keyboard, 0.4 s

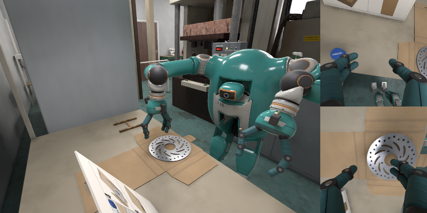R -27 341 574, -7 100 -1, 77 6 63, 77, tips 0 -48 146, 12 46 147, -12 46 147. L 257 313 355, -44 86 -26, -65 -11 75, 71, tips 0 44 145, 12 -44 147, -12 -44 147. Base. Camera 447, -1 37 93, 100 3 0

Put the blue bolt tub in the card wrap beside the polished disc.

R> a25 r9 q16 j6 L> d13 r8 s16 q2 l1
